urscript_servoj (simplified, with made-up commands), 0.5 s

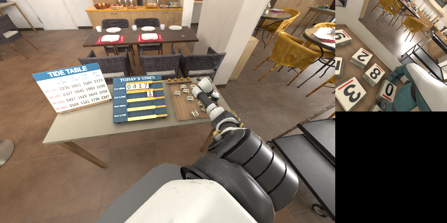R joints 16 47 57 8 -80 92, 327 -716 27, -1 0 -100, -34 -94 0, 49, tips 15 15 124, 24 79 125, 6 79 125, -10 40 66, -22 39 60. Torso joints 359. Base. Head -40 50. Camera 64 -56 674, 47 -41 -78, -64 -77 2
servoj([0.2716, 0.8165, 0.9951, 0.1365, -1.4041, 1.6125])
rq_move(126)
set_thumb([0.015, 0.015, 0.124])
set_index([0.024, 0.079, 0.125])
set_middle([0.006, 0.079, 0.125])
set_ring([-0.010, 0.040, 0.066])
set_little([-0.022, 0.039, 0.060])
set_torso([0.359])
set_base([0.000, 0.000, 0.0000])
set_head([-0.6976, 0.8719])

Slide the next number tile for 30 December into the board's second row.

servoj([0.2768, 0.8123, 0.9890, 0.1348, -1.4036, 1.6140])
rq_move(153)
set_thumb([0.015, 0.019, 0.124])
set_index([0.024, 0.074, 0.125])
set_middle([0.006, 0.074, 0.125])
set_little([-0.021, 0.039, 0.060])
set_head([-0.6951, 0.8702])
